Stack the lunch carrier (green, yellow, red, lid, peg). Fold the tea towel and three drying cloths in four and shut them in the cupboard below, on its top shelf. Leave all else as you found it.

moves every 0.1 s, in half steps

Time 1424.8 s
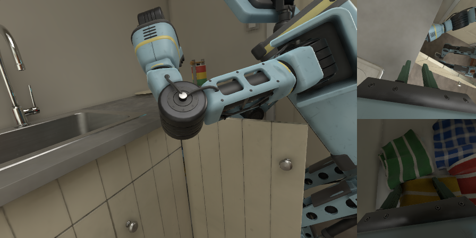C515 R480631490443574537555500584080e584565478 L495516421518588543593499463030e499521344

R500506500
R502508501
R502510501
hold
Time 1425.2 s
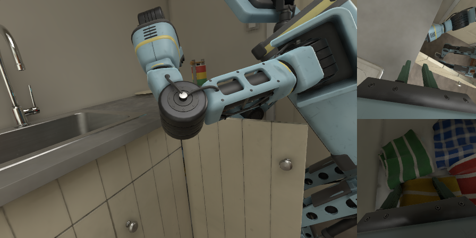C515 R480631490443573537554500584080e583564477 L495516421518588543593499463030e499521344

hold
R502508501
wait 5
R502506501501500498500
R500506500501500498505
R499508497
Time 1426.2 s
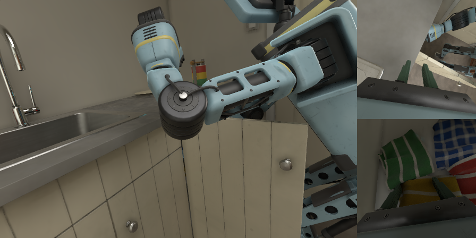C515 R480631490443573538554499584082e583564477 L495516421518588543593499463030e499521344

R499508497498500499507
R501508498
R501508498499500497505
R500506496e490492502
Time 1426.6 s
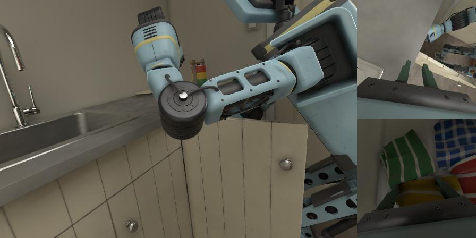C515 R479631489443573537554499584093e582563476 L495516421518588543593499463030e499521344

R500506496501500498506
R499508497
hold
hold
